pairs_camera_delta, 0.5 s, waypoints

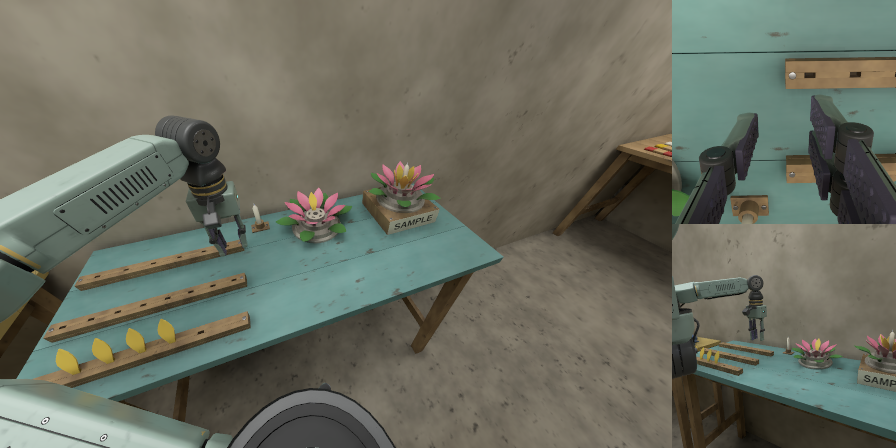R -248 44 536, -1 75 66, -94 21 -26, 36. Base. Camera 1349, 0 -76 -65

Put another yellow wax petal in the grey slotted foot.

position x=-102 y=+111 z=-105 rotation rx=-0.5 ry=-0.1 rz=-0.8
